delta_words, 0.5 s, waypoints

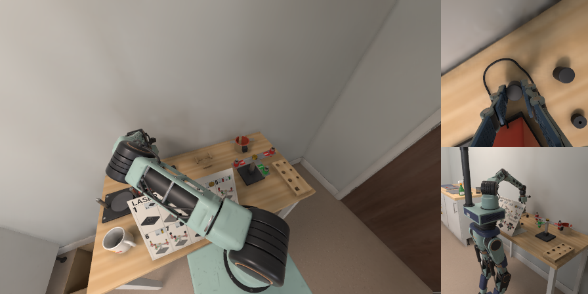R -395 736 548, -3 99 12, 99 1 12, 27. Base. Camera 785, 0 71 70, 100 0 0

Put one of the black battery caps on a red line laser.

R right 130 up 87 away 5 tipaway 0 close 27 B500500500
